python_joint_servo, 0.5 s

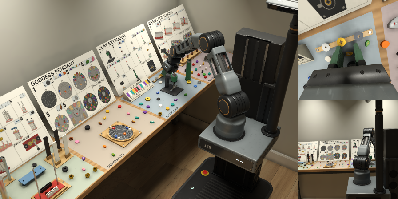R joints 114 35 93 13 29 154, -157 -531 812, -6 -42 -91, -99 15 0, 30. Torso joints 359. Base. Camera 1399 518 1879, -66 -50 -56, -60 80 0
arm.servo_j([1.996, 0.608, 1.620, 0.235, 0.505, 2.686])
arm.gripper.move(0.030)
torso.move(0.359)
base.move(0.000, 0.000, 0.000)

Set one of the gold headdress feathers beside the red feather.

arm.servo_j([1.995, 0.623, 1.623, 0.242, 0.487, 2.679])
